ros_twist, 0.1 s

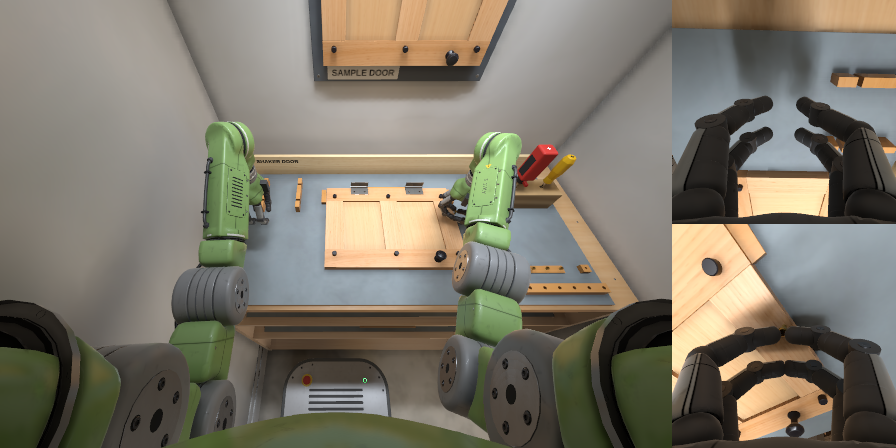R 561 -372 55, -1 0 -100, -54 -84 0, 3, tips 19 -10 131, 18 9 131, -18 6 130, -18 -6 130. L 534 218 103, 0 0 -100, 100 0 0, 22, tips 19 19 146, 18 -19 147, -18 -20 147, -18 20 146. Base. Head 0 56. Camera 105 -1 689, 56 0 -83, 0 -100 0

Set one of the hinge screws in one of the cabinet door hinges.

right_twist: {linear: {x: 0.118, y: 0.098, z: 0.007}, angular: {x: -0.01, y: -0.01, z: 0.70}}
right_gripper: {position: 0.000}
right_thumb: {thumb_x: 0.000, thumb_y: 0.000, thumb_z: 0.000}
right_index: {index_x: 0.000, index_y: 0.000, index_z: 0.000}
right_middle: {middle_x: 0.000, middle_y: 0.000, middle_z: 0.000}
right_ring: {ring_x: 0.000, ring_y: 0.000, ring_z: 0.000}
left_twist: {linear: {x: 0.000, y: 0.000, z: 0.000}, angular: {x: 0.00, y: 0.00, z: 0.00}}
left_gripper: {position: 0.023}
left_thumb: {thumb_x: 0.000, thumb_y: 0.000, thumb_z: 0.000}
left_index: {index_x: 0.000, index_y: 0.000, index_z: 0.000}
left_middle: {middle_x: 0.000, middle_y: 0.000, middle_z: 0.000}
left_ring: {ring_x: 0.000, ring_y: 0.000, ring_z: 0.000}
cmd_vel: {linear: {x: 0.000, y: 0.000}, angular: {z: 0.00}}
head: {pan: 0.00, tilt: 0.00}
